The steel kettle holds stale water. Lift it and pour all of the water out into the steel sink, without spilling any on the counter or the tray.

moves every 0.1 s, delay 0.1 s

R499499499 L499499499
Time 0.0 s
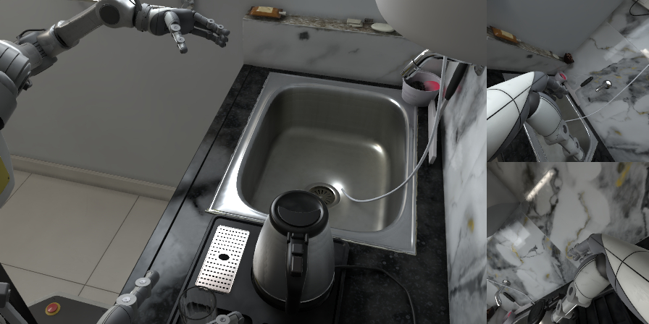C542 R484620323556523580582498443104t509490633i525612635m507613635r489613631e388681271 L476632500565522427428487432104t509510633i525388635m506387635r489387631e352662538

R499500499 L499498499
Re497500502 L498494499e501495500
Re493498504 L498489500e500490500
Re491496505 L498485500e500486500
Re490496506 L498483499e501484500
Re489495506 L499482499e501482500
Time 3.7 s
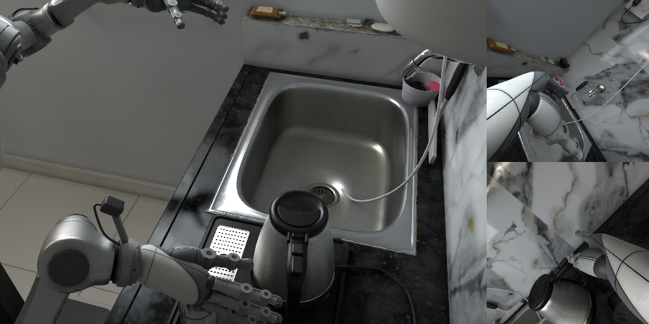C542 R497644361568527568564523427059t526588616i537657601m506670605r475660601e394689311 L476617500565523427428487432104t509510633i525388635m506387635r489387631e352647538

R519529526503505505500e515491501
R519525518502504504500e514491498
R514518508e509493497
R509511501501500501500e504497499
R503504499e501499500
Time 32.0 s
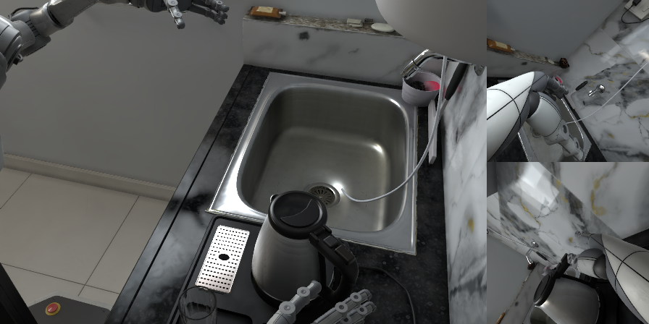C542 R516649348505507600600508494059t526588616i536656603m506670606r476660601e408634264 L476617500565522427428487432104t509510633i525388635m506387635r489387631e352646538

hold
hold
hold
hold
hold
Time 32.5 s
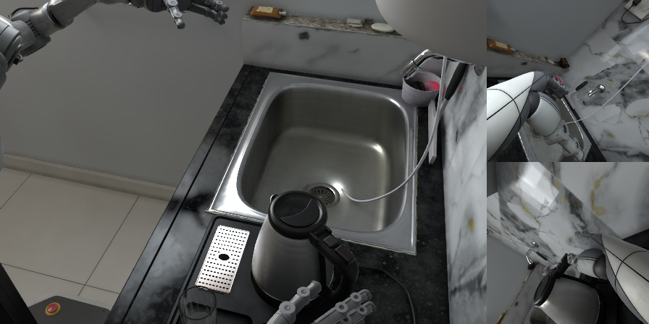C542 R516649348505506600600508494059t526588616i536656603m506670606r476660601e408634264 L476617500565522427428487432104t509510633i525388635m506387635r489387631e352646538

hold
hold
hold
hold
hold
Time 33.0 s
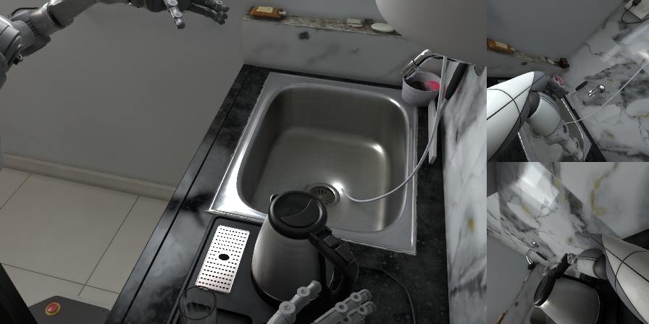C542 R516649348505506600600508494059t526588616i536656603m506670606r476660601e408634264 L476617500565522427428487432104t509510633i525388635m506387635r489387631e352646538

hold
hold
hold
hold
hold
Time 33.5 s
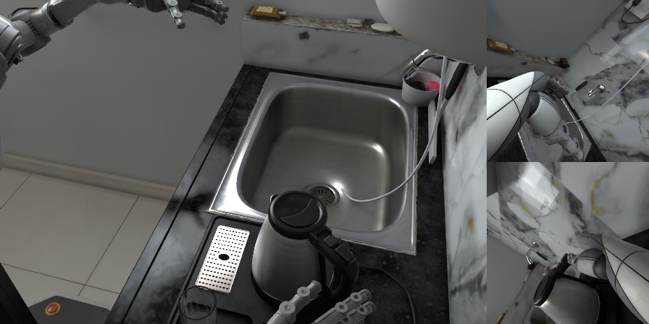C542 R516649348505507600600508494059t526588616i536656603m506670606r476660601e408634264 L476617500565522427428487432104t509510633i525388635m506387635r489387631e352646538

done
